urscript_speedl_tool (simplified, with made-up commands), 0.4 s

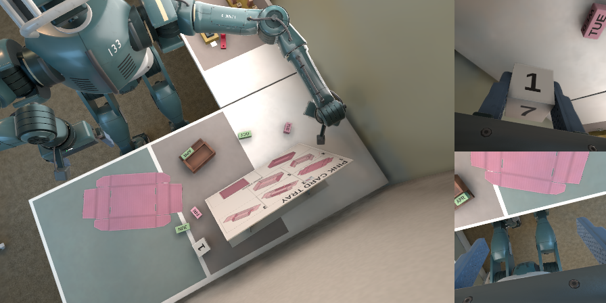R -355 715 187, 0 100 0, -90 0 -44, 110. L 333 932 387, 14 92 37, -93 -1 37, 45. Base. Camera 1038, 1 97 26, 100 -1 0

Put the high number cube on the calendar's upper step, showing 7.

right: speedl(in_tool([0.000, 0.000, 0.000, 0.00, 0.00, 0.00]), a=5)
right: rq_move(0)
left: speedl(in_tool([-0.010, 0.001, -0.026, 0.00, 0.00, 0.00]), a=5)
left: rq_move(164)
set_base([0.000, 0.000, 0.000])
